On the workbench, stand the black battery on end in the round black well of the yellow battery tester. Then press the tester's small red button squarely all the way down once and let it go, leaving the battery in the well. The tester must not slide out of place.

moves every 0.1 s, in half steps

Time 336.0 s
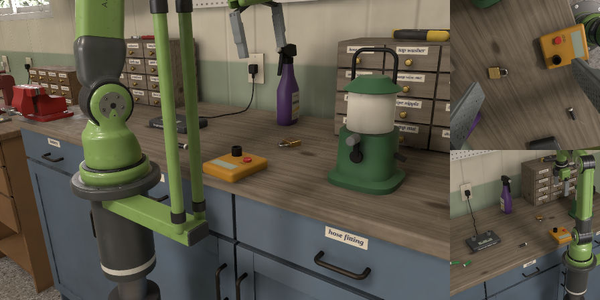C518 R523516466516599499425512435104

R500500500500500500494
R491508507503496503500
R476520517508492508484
R457536533516486514500
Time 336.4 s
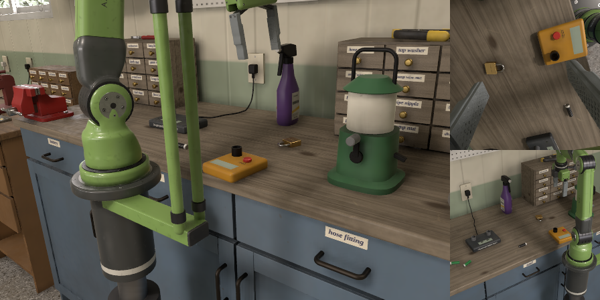C518 R520519468513599503427511433088

R442548543524482518485
R433556550526482520500
R428560553527482522486
R424564555527484523500
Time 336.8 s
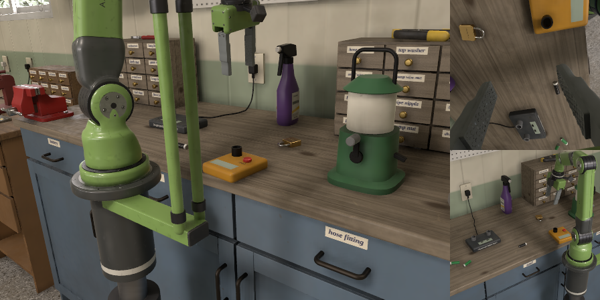C518 R507529477499598520434514426067

R422566555527486523487
R421568553525490524500
R423570553522492525487
R423576551517494524500
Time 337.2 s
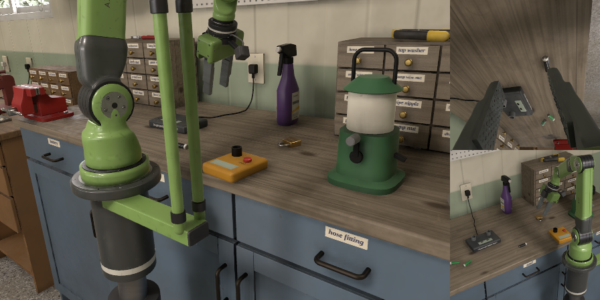C518 R494541486484593533436516425049

R425580550513496523487
R428584545506496521500
R435588541502496520500
R443586535497496518500
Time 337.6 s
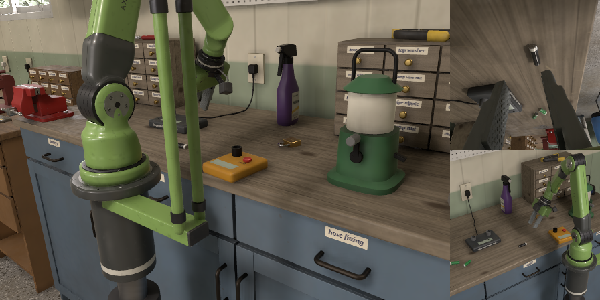C518 R479559496469588537437509423036

R454582528492496517500
R467566517491496513500
R480552510492498508500
R489532505
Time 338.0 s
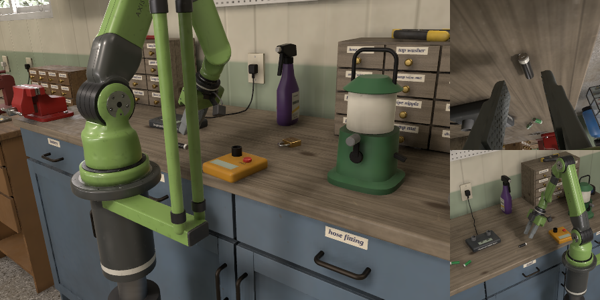C518 R474570499461587532438501422036

R495516504499500502500
hold
hold
R500502500500500500497
R493518506
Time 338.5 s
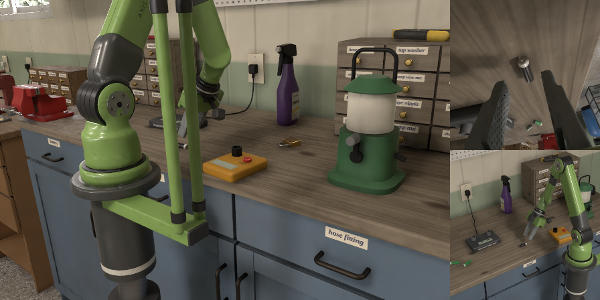C518 R473572500460586531438500422036

R484534511500500500491
R479544514
R479542514499500498493
R485536513
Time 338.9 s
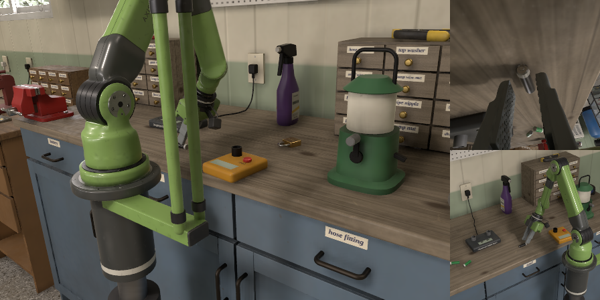C518 R470579502461587531438500422021

R488528508
R493516504
hold
hold
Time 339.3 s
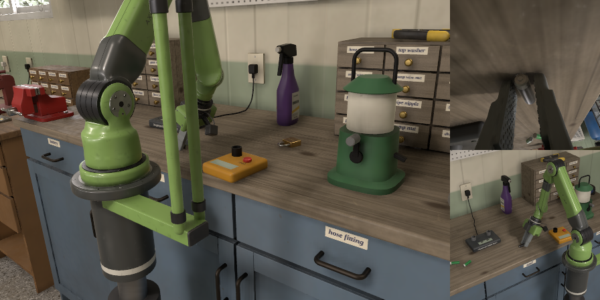C518 R468583503461587531438500422021

R500500500500500500479
hold
hold
hold
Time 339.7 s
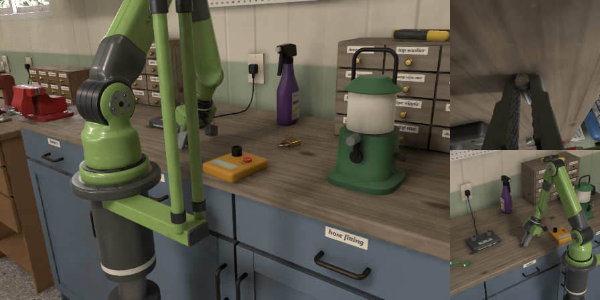C518 R468583503461587531438500421013

hold
hold
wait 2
R502480499502500499500
R507458496503500497500
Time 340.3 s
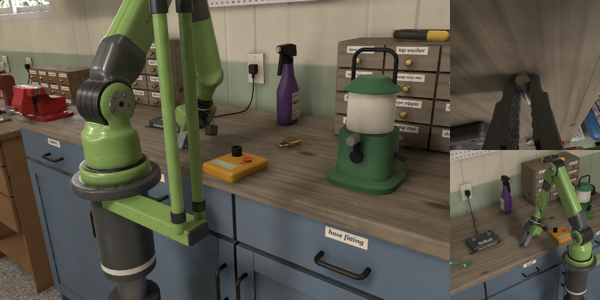C518 R468582503461587531438500422013

R517436485503502495500
R526428474498504494500
R537430463488506493500
R546442456479506491500
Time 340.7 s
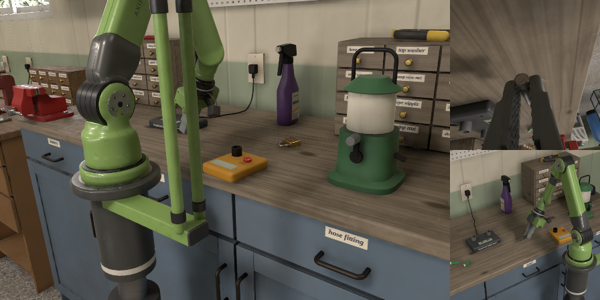C518 R473569499465588531436502423013

R551456452471506487500
R551464451468506482500
R549472451465504479500
R548478455464504477500
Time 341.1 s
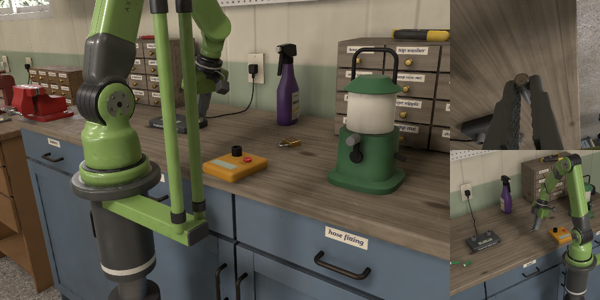C518 R481562491474595517433495426013

R545482460466504474500
R543486461467504472500
R538488464469502471500
R536490467469502469500
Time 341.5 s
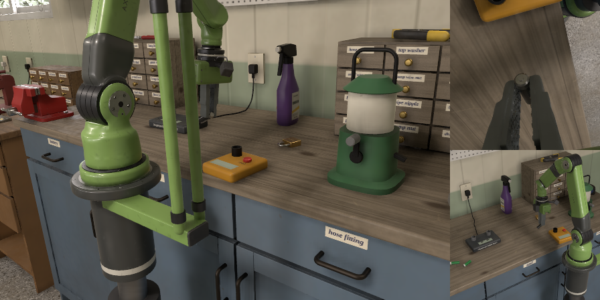C518 R490559482493600493430490430013

R535490467470502469500
R533492470470502469500
R531494470472500466500
R530496473472498466500
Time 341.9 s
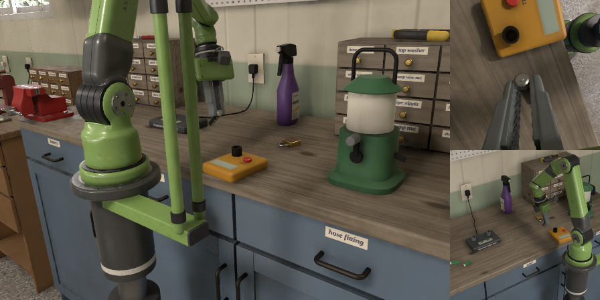C518 R496557477510597476427491432013

R530496473474496466500
R528498475476494465500
R526500476476492465500
R525502478476492465500
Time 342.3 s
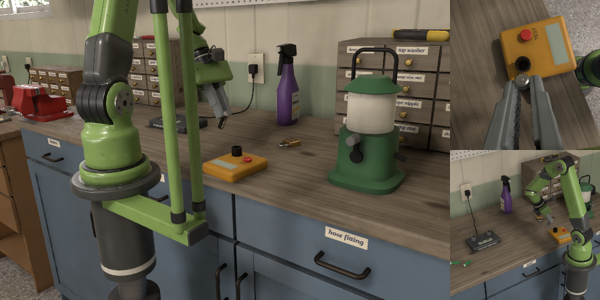C518 R502557471535585460428497430013

R526502480476490467500
R524506481478486467500
R522508481478484467500
R520510482479482469500
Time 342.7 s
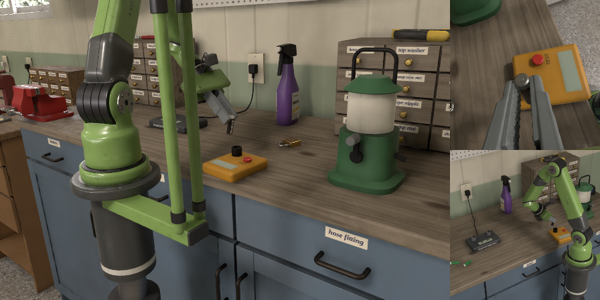C518 R506557468553570453433501426013

R517514487480482474500
R514516490481482478500
R507516496486486485500
R504514499489490491500
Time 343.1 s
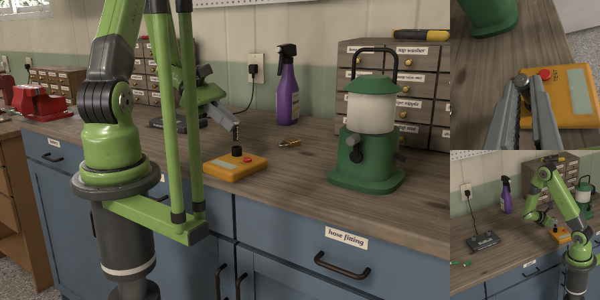C518 R509560465569553452442502418013

hold
R500504500498498499500
hold
R500500500
hold
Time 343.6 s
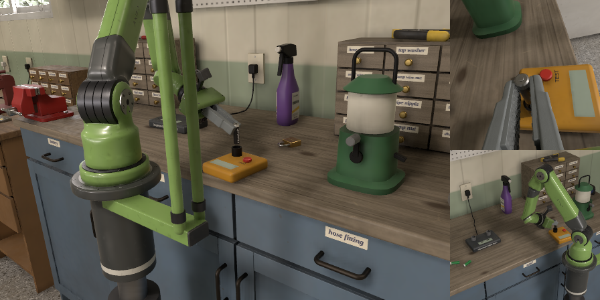C518 R509561465573550452445500416013

R499502498
R499506498499500498500
R499510498
R500512500
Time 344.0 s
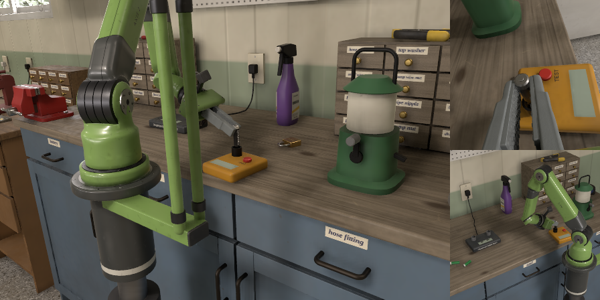C518 R509563465573549452445500416013

R500514500
R500514500
R500512500
R500512500
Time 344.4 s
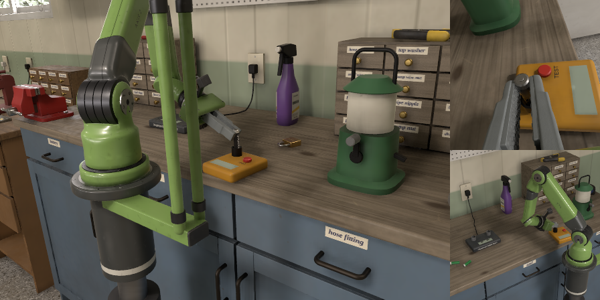C518 R509565465573549452445500416013

R500512500
R500512500
R500512500
R500512500
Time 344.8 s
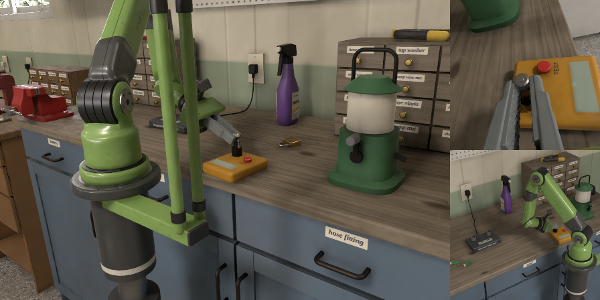C518 R509568465573549452445500416013

R500510500
R500508500
R500506500
R500500500
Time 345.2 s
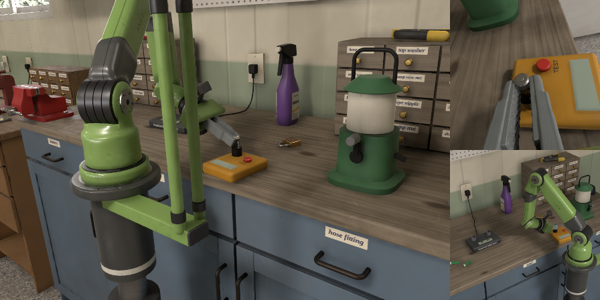C518 R509569465573549452445500417013

hold
hold
R500500500
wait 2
R500500500500500500513
hold
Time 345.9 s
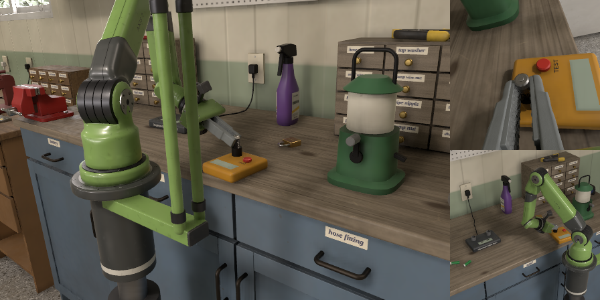C518 R509569465573549452445500416013

hold
hold
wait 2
R498498501
R495486504504498501500
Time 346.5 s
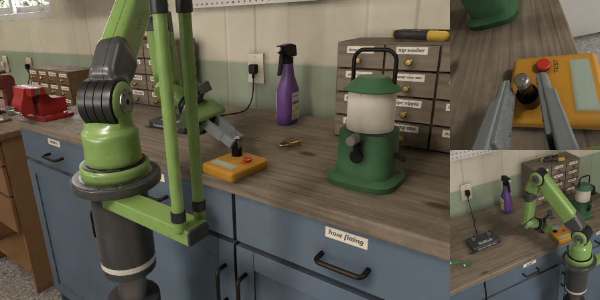C518 R509568465573549452445500416026

R491472505510498506500
R492462500518502514500
R494462493525508522500
R501470487528512527500
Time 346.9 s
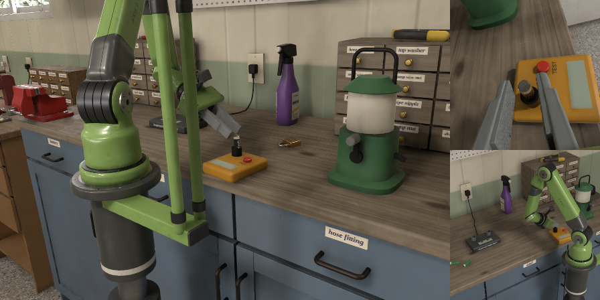C518 R508562465568559457444505417026

R505482482528514532474
R509490479528514532500
R511498478528514532500
R514506475530514531500
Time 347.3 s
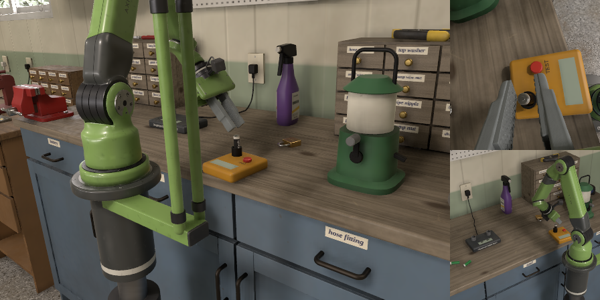C518 R509560462552577464436507423022

R517516472530514531500
R519528470529512529500
R519542470527510530500
R516552475518508526500
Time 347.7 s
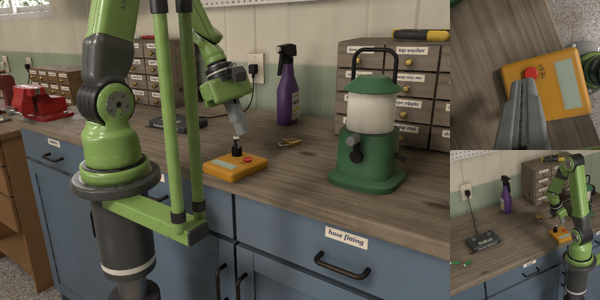C518 R513565456530593478428507431000

R512556482510506520500
R506550490502504516500
R503538495499502511500
R501522498
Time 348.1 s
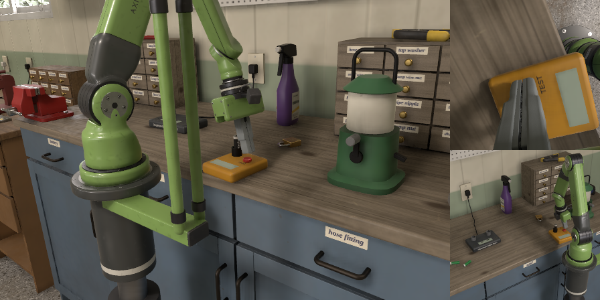C518 R514574453519596481425502434000

hold
hold
hold
hold
R500504500
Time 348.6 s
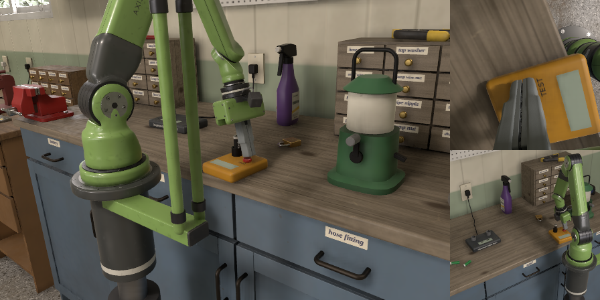C518 R514575453518597481425500434000

R500508500
R500512500
R500512500
R500510500
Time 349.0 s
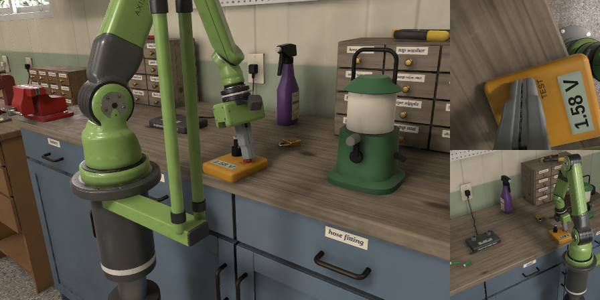C518 R514577453518597481425500434000

R500510500
R500500500
hold
hold
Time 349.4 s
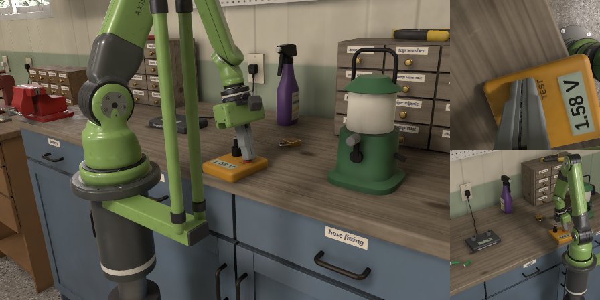C518 R514577453518597481425500434000

hold
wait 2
R500488500
R500472500
R500448500495500497500
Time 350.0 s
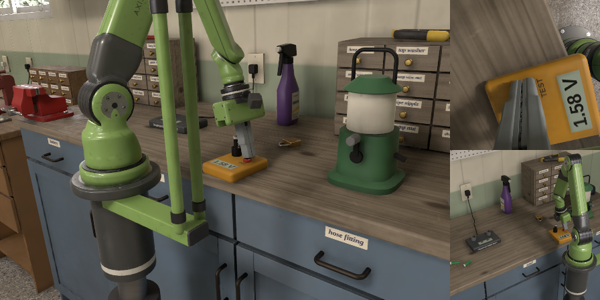C518 R514575453518597481425500434000

R500430500490500493500
R495416505486500487500
R491412511484500486540
R484418517484500486540
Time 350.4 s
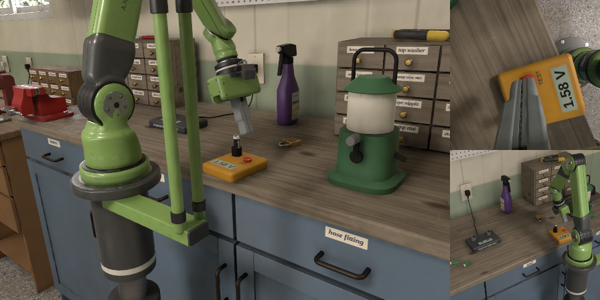C518 R513560454524593473425500433000

R483428519486500487540
R485446519489500489540
R486462516492500492540
R493480510495500495540
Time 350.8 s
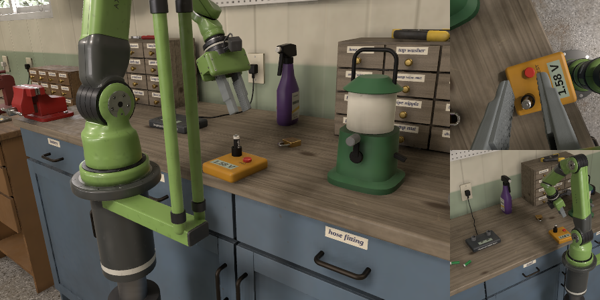C518 R510549458531589466425500433034

R497492503498500499540
R500498500498500501540
R500500500500500500540
R500500500500500500527
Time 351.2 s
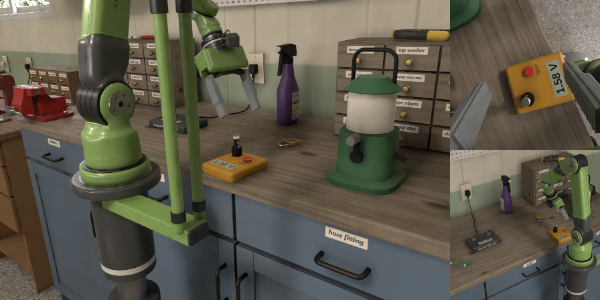C518 R510548458531588465425500433092

hold
hold
hold
hold
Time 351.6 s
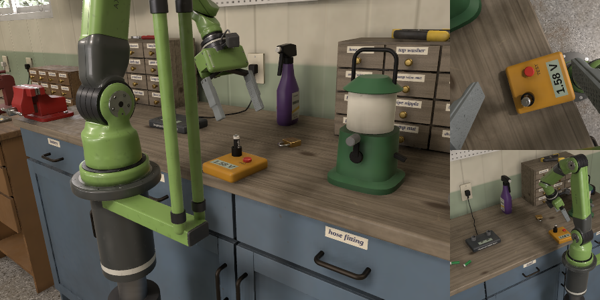C518 R510548458531588465425500433104

hold
hold
hold
hold
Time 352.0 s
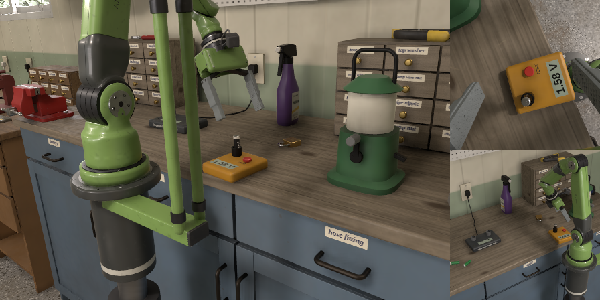C518 R510548458531588465425500433104

done
